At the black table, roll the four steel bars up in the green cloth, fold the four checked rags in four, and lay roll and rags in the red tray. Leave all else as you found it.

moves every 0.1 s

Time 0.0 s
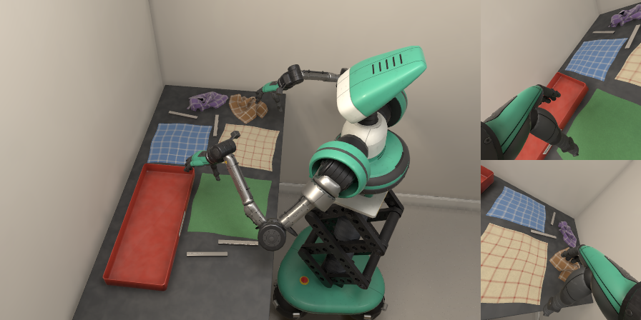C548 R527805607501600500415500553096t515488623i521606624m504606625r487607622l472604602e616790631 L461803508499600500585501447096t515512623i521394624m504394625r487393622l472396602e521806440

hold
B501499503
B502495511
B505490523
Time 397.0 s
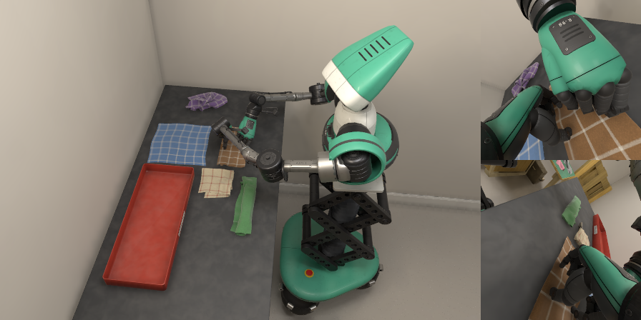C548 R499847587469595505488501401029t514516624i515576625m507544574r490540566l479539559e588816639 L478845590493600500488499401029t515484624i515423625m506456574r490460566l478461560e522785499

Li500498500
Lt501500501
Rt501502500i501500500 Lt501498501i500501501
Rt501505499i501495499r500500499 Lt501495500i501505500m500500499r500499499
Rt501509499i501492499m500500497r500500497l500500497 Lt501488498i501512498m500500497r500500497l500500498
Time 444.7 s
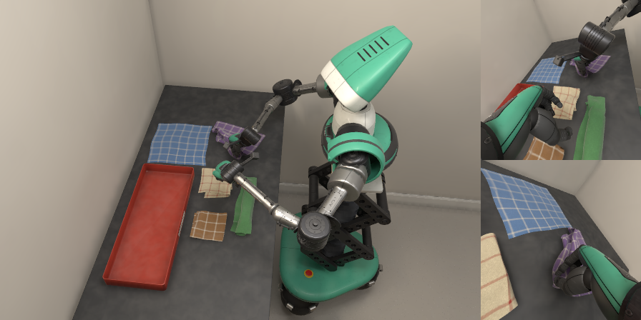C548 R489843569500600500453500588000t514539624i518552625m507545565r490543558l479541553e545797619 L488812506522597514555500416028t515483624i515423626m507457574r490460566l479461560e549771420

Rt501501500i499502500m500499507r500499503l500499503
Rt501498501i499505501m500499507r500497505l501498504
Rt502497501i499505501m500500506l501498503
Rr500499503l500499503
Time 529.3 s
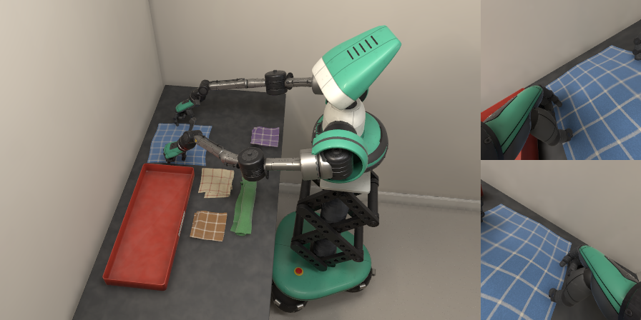C548 R428847622499598482401501510033t515514624i515580625m506544574r490540566l479539559e533783618 L423845566503598517599499489033t514486625i515420625m506457575r490459566l478461559e505780496

R500503500
L500503500t501501500
hold
Rt500503500i500497500 Lt501497500i500503500
Rt501508500i501492500m500500498r500500498l500500499 Lt501492499i501507499m500500498r500500498l501500499
Rt501513499i501487499m500500497r500500497l500500497 Lt501487498i501512498m500500497r500500497l501500497
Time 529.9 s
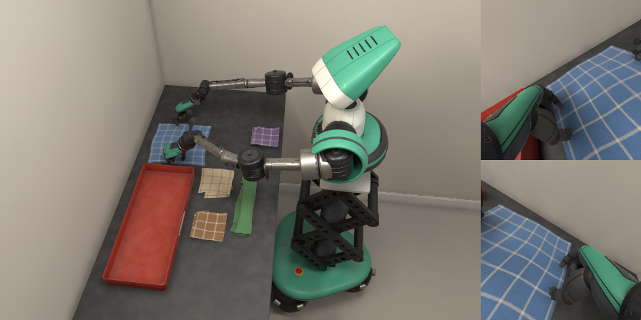C548 R427847622499598483401501510026t516519624i515576625m506544573r490540565l479539559e534783618 L423846566503598517599499489026t516482624i515425625m506457573r490459565l479461559e505780496

Rt500511499m500500497r500500497l501500497 Li501511499m500500497r500500497
Rt500508499i501491499m500500497r500500497 Lt500491499i500508499m500500497r500500497l501500497
Ri500496500m500500497r500500497l501501498 Lt500496500i500503500m500500497r500500497
Rt500501500r500500498l500500499 Lt500499500i500501500r500500498
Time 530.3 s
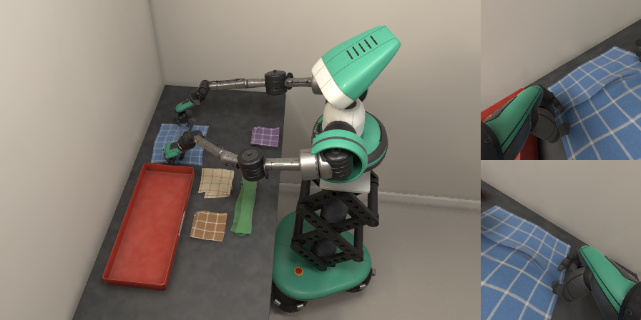C548 R427847622499598482401501510012t516528623i516566625m506544569r490540562l479540555e533783618 L423846566503598517599499489012t516473623i516434624m507457569r490460561l479461555e505780496

Rt499497501i499502501m500500501r500500501l500500501 Lt499503501i499497501m500500501r500500501l500500501
Rt499493501i499506501m500500502r500501503l500500503 Lt499506501i499494501m500500502r500500502l500500503
Rt499492501i499507501m500500502r500501503l500500503 Lt499507501i499493501m500500502r500501503l500500503
Ri499508501m500500502r500500502 Lt499507501i499493501m500500502r500500502l500500503
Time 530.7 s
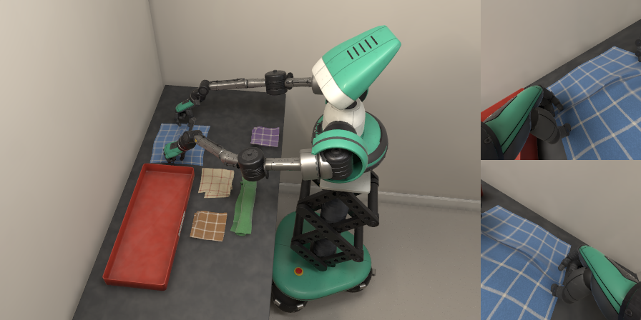C548 R428847622499598482401501510019t515523624i516569625m507543571r490541564l479539558e533783618 L423846566503598517599499489018t515477624i515430624m507457571r490460564l479461558e505780496

Ri499508500m500500502r500500502l500500502 Lt499506501i499494501m500500502r500500502
Rt500498500i499507500m500500502 Li500495501m500500503
Ri499506500m500500502 Li500496501r500500501
Rt500504500i500499500 Lt500496500i500501500
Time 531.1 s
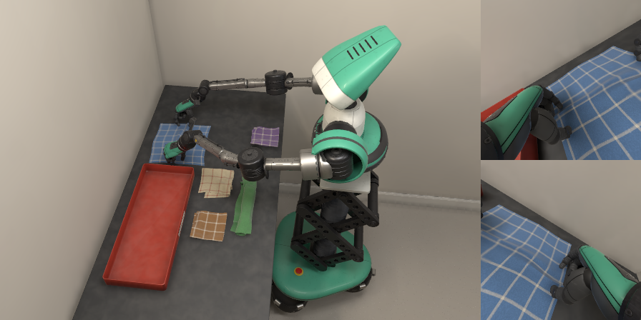C548 R428847622499598482401501510024t515520624i515574625m507543574r490541566l479539560e534783618 L423845566503598517599499489025t515481625i515426625m507457574r490460566l479461559e505780496

Rt501510499i501492499m500500499r500500498l500500499 Lt501490499i501507499m500500499r500499499l500500499
Rt501517496i502484497m500500497r500500497l500500497 Lt501484497i501513497m500500497r500500497l501500497
Rt501520495i502480496m500500497l501500497 Lt501485496i501514497
Rt500511497i501490498m500500497r500500497 Lt500492498i500506499m500500497r500500497l501499497
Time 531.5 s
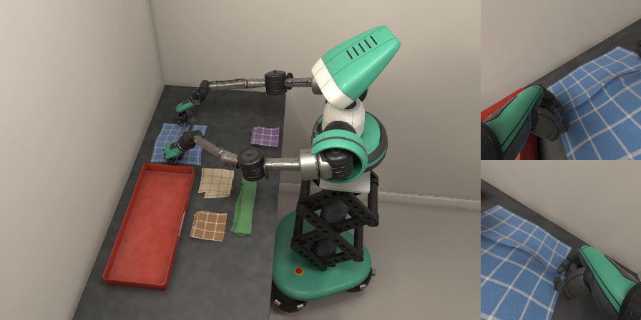C548 R428848622500598482401501510000t516539620i517557622m507543571r490541563l479539557e533783618 L423846566503598517599498489003t516466622i516439623m507457571r490460563l479461557e505780496

Rt500502500i500498500l501500498 Lt500499501i500500501m500500497r500500497
Rt500496502i500504502r500500499l500500499 Lt499503502i499497502m500500497r500500497l500500498
Rt499490503i498509503m500500502r500500502l500500502 Lm500500497r500499497l500500498
Rt499487503i498512503m500500505l500499502 Lm500499498r500499499l500499499
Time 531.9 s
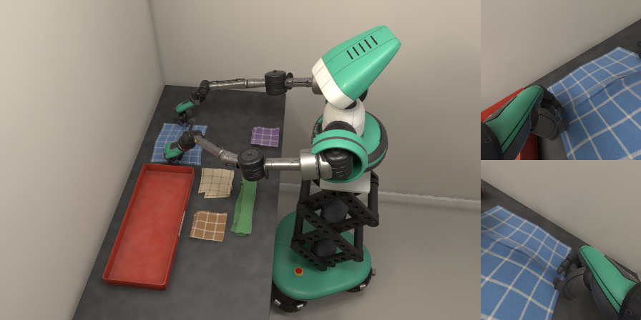C548 R428847622500598482401501510002t516535622i517559623m507543570r490540562l479539556e533783618 L423846566503598517599499489004t516467623i516438624m507457568r490460560l479460554e505780496

Rt499488502i498511502l500499502 Lm500499500r499499501l500500501
Rt500491501i499509501r500500502l500500502 Lm500500502
Rt500494501i499508501 Lt500502501m500500503r500500502l500501502
Ri499507501 Li500497501m499500503r500500502l500500502
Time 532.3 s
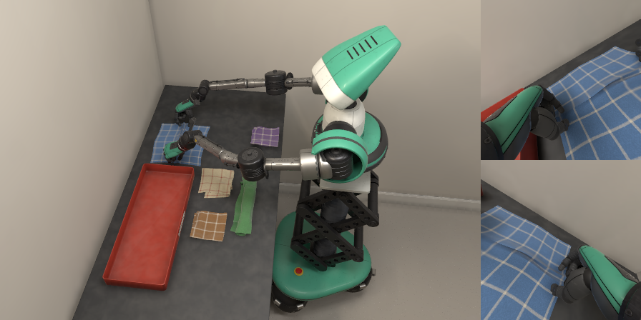C548 R428847622499598482401501510019t515522625i515569625m507543574r490540565l479539559e533783618 L423846566503598517599499489005t516467623i516438624m507456569r490459561l478460556e505780496

Rt500501500i500501501 Lr500500502
Rt500507499i500497500 Lt499503501i499497501m500500502r500500502l501500502
Rt501515497i502489498m500500497r500500498l500500498 Lt499505501i499497501m500500502r500500502l500500502
Rt501521495i502482495r500500497 Lt499506501i499496501m500500502r500500502l500501502
Rm500500497l501500497 Lm500500502r500500502
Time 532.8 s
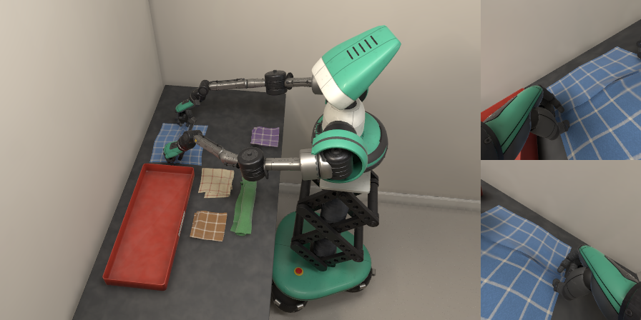C548 R428847622499598483401501510000t516536622i517559623m507543572r491540564l479539558e533783618 L423846566503598517599499489009t515470624i516436625m506457572r490459564l478461558e505780496

Rt500506499i500495499m500500497r500500497 Lt500505500i500495500m500500502
Rt500500501i500501501m500500497l501501498 Lt500505500i499495500l501500501
Rt500498501i500502501m500500497r499500497l500501498
Ri500502501 Lt500500501i499500501
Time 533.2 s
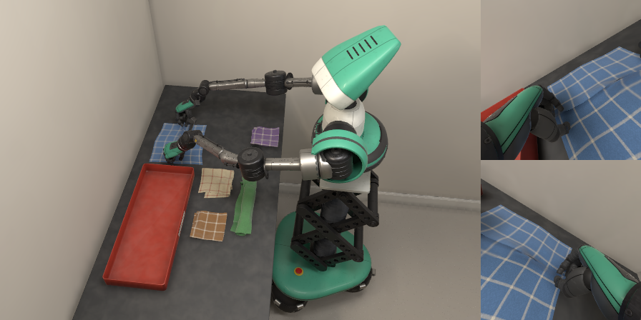C548 R428847622500598482401501510000t516539622i517557623m507544568r490540561l479540555e533783618 L423846566503598517599499489014t515474624i515433625m506456574r490459566l479461560e505780496

Rt499496501i499503501m499500500r499500500l501500500 Lt500493499i500505499m500500499l500500499
Rt499493502i499506502m499500502r500500503l500500502 Lt501484496i502513496m500500497r500500497l500500498
Rt499491502i498508502m500501504r500499504l500500503 Lt502479494i503519494m500500497l501500497
Rt500491502m500501504l500500503 Lt501488496i502511497m500500497r500500497
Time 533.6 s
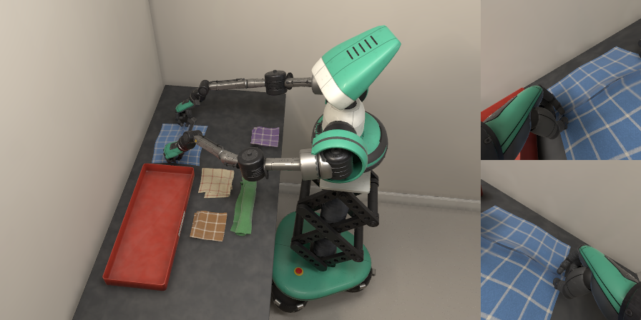C548 R428847622499598482401501510004t515534624i516560624m506544570r490540563l479540556e533783618 L423846566503598517599499489000t516461621i517445622m506456571r490459563l479461558e505780496

Rt500493501i499506502m500500502r500500502 Lt500496499i500502500m500500497r500500497l501499497
Rt500498500i500502501m500499503r500501503l500499502 Lt500497499i500501500m500500497
Rt500502500 Lt500498500i500501500m500500497r500500497l500500498
Rt500508499i500497499m500500501r500501500 Lt500500501i500499501m500500497l500500498
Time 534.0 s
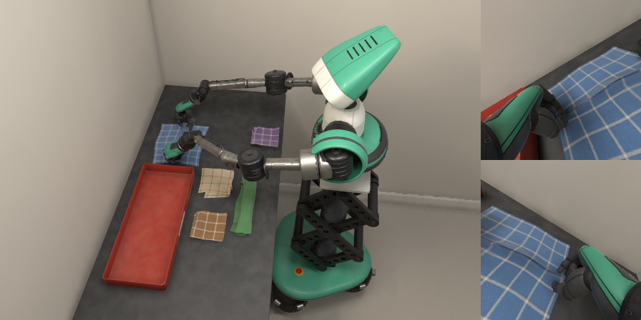C548 R428847622499598482401501510009t516529624i516563625m506543574r490540566l478539559e533783618 L423846566503598517599499489000t516461622i517444623m507456568r490459560l479460555e505780496

Rt500511498i501494498m500500497r500500497l501500497 Lt499502501i499498501m500500497r500499497
Rt500511497i501491497 Lt500500501i500500501m500499498r500499499l500499499
Rt501514495i502487496m500500497r500500497 Lt500498500i500502500r499499499l500499499
Rt501512495i502489496m500500497r500500497l501501498 Lm500499499r499499499
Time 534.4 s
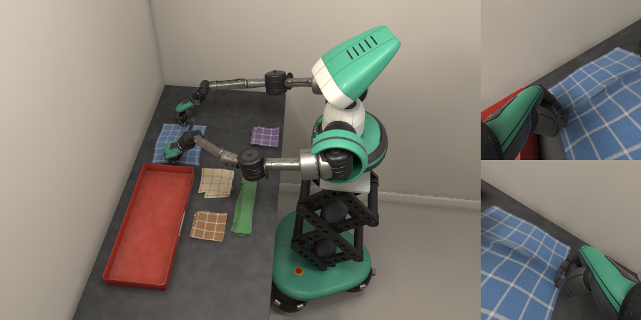C548 R428847622500598482401501510000t516540622i516556623m507543570r490540563l479539556e533783618 L423846566503598517599499489000t516461623i516444624m507456565r490459558l479460553e505780496

Rt501511496m500500497l501501498 Lt500499500i500501500
Rt500510497i501492498m500500497r500500497l500501498 Lt500501500i500500501m500500501r500500501
Rt500508497i500494498m500500497l500500498 Li500499501m500501503r500500502l500500502
Rt500506498i500495499m500500497r500501497l500500498 Lt499502501m500501504r500501503
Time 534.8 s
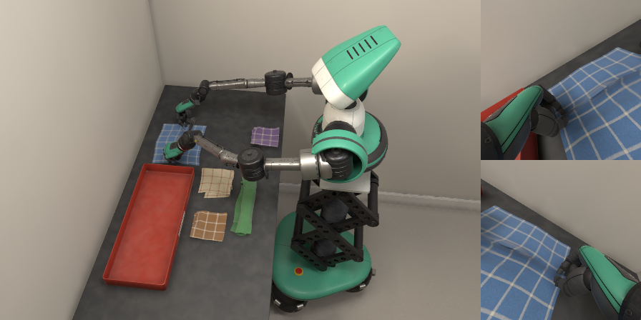C548 R428847622500598482401501510000t516540623i516555623m507543567r490540560l479540554e533783618 L423846566503598517599499489000t516462623i516444625m507456566r490458559l478459553e505780496

Rt500504499i500498499m500500497l500501498 Li499498500m500501504r500501503l501501503
Rt500503500i500499500m500500499r500500499l500500499 Lr500500502l501500502
Rt500498501i500502501m500500502r500500502l500500502 Lt499504501i499496501m500500502r500500502l500500502
Rt499493501i499506501m500500508r500499504l500499503 Lt499507501i499495501m500501503r500500502l500500502
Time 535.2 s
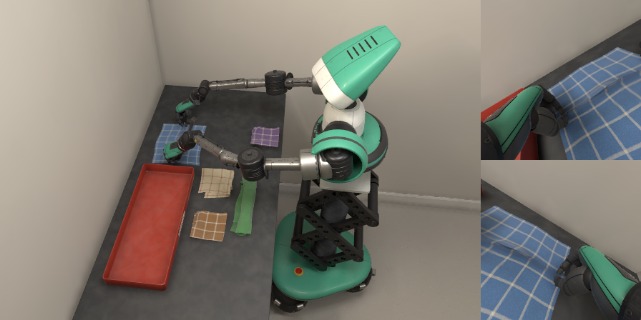C548 R428847622500598482401501510000t516539623i516556624m507543565r490541558l478540553e533783618 L423846566503598517599499489000t515462624i516442625m507457570r490459562l479460556e505780496

Rt499491501i499507501m500500506r500500507l500499507 Li499495501m500501504r500500502
Rt499491501i499507502 Lt500507501i499495501m500500502r500500502l500500502
Rt499493501i499506502m499500502 Lt500506501i499495501m499499502r500500502
Rt499495501r500500502 Li499495501l500500501
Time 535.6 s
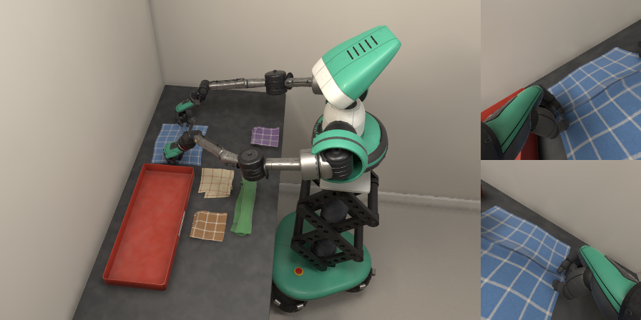C548 R428847622499598482401501510007t515530624i516561625m507543571r490541565l478539559e533783618 L423846566503598517599499489005t515468624i515439625m506457573r490459565l478460558e505780496

Ri499505501m500500502 Lt500504500r500501501l501501501
Rt500496500i499507501m500500502 Lt500506500i499493500r500501501
Ri498507501 Li499493500
Ri498507501 Li499493500
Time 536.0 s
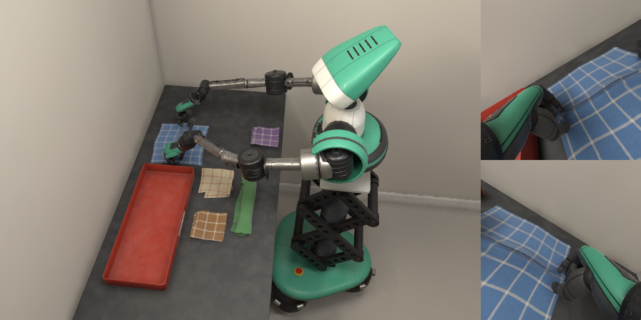C548 R428847622499598482401501510012t515526624i515564625m506543574r490540566l478539560e533783618 L423846566503598517599499489012t515473624i515435625m506456574r490460566l479461559e505780496

Rt501500500 Li499495501
Ri499508501 Lt499504500i499494501
Rt500501500i499508500 Lt499504500
Rt500498500i499510500 Lt500506500i500492501
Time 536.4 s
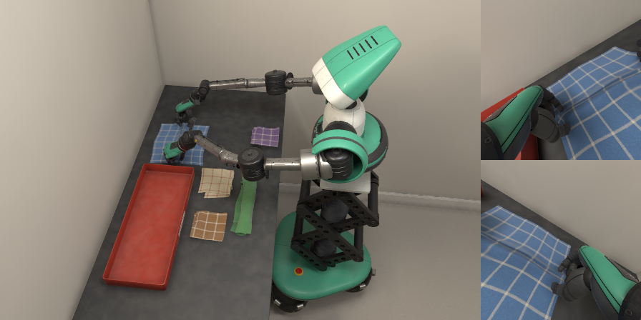C548 R428847622499598482401501510014t515526624i515567625m506543574r490540566l478539560e533783618 L423845566503598517599499489016t515476624i515433625m506456574r490460566l479461559e505780496

Ri499509500 Lt500504500i500492500
Lt500501500
Lt500498500i499498500
Rt500504499i501499500r500500499 Lt501490499i501509499m500500499r500500499l500500499
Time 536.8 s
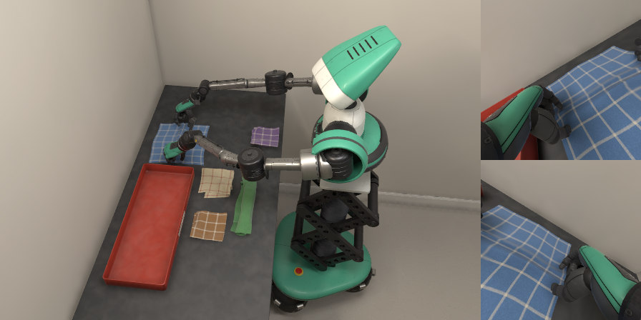C548 R428847622499598482401501510019t515524624i514573625m506543574r490540566l478539560e534783618 L423846566503598517599499489022t515479624i515428625m506456574r490460566l479461559e505780496

Rt500509498i501492499m500500498r500500498l501500498 Lt501480496i502520496m500500497r500500497l500500497
Rt501514497i502486498m500500497r500500497 Lt503472491i504529491
Rt501514496i502484496m500500497r500500497l501500497 Lt501482494i502518494m500500497r500500497l501499497
Rt501508498i501491498l500500499 Lt501492497i501507497l501500499
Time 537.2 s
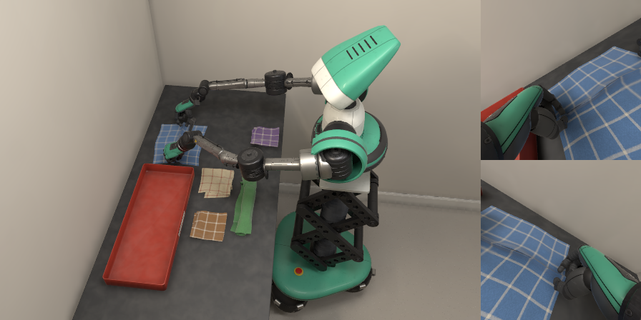C548 R427847622499598483401501510000t516538621i517560623m506543571r490540563l479539557e533783618 L423846566503598517599498489000t516461621i517446621m506456571r490460563l479461556e505780496

Rt500496501i500502501m500500501r500500501l500500501 Lt500502501i500498501m500500501r500500501l501500501
Rt499485503i498511503m500500502 Lt499513503i498487503m500500502r500500502l500500502
Rt499483503i498513503m500500502r500500502l500500502 Lt499516503i498484503m500501503r500499503l500500503
Rt499486502i498513502m500500502r500500502 Lt499516503i498485503m500500502r500500502
